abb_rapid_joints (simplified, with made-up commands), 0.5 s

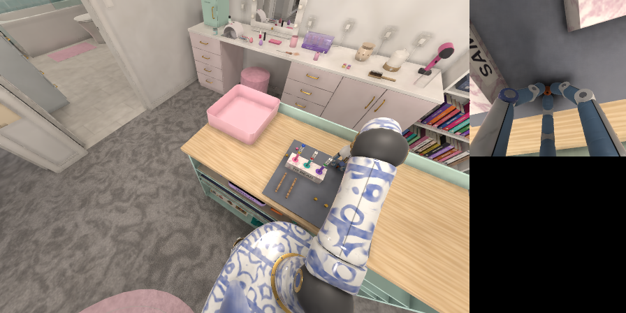R joints -10 54 -22 74 21 55 -59, 631 -27 28, 1 -1 -100, 72 70 0, 11, tips 0 -14 147, 12 7 147, -12 7 147. Torso joints 504. Base. Camera -1 190 716, 47 31 -83, 55 -83 0
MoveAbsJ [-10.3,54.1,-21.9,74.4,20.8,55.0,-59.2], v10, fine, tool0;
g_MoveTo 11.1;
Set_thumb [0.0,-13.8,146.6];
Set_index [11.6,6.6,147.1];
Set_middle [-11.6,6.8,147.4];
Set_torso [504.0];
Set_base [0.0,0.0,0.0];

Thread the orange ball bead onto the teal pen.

MoveAbsJ [-10.2,54.5,-21.7,74.6,20.9,54.5,-59.3], v10, fine, tool0;
g_MoveTo 10.3;
Set_thumb [0.0,-15.0,146.4];
Set_index [11.1,5.9,145.6];
Set_middle [-11.0,6.3,145.8];
Set_base [0.0,-0.1,0.0];
